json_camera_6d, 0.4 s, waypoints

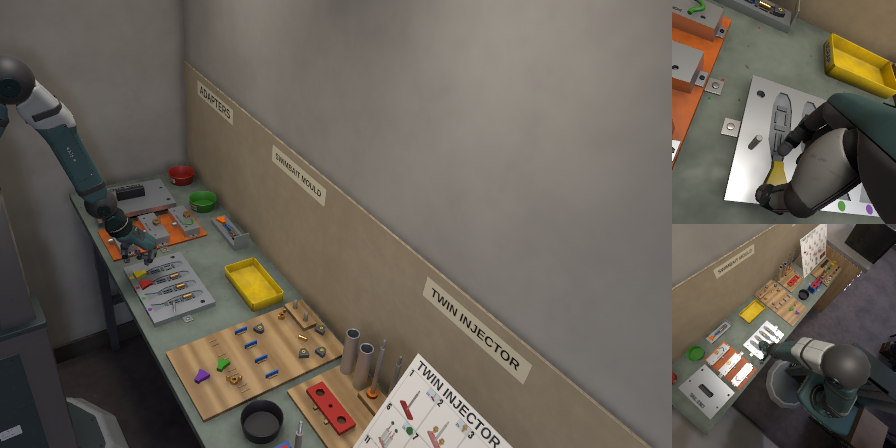R -559 102 1517, -37 70 61, 92 17 37, 22, tips 15 21 124, 15 73 125, 6 43 74. Base. Camera 1069, 12 -82 -57
{"arm": {"position": [-0.559, 0.102, 1.517], "rotation": [-0.154, -0.696, 0.701, 0.915, 0.167, 0.367], "gripper": 0.022, "thumb": [0.015, 0.021, 0.124], "index": [0.015, 0.073, 0.125], "middle": [0.006, 0.043, 0.074]}, "base": [0.000, 0.000, 0.000]}

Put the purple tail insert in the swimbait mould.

{"arm": {"position": [-0.569, 0.090, 1.525], "rotation": [0.463, -0.549, 0.696, 0.706, 0.703, 0.085], "gripper": 0.022, "thumb": [0.015, 0.021, 0.124], "index": [0.015, 0.073, 0.125], "middle": [0.006, 0.043, 0.073]}, "base": [0.000, 0.000, 0.000]}
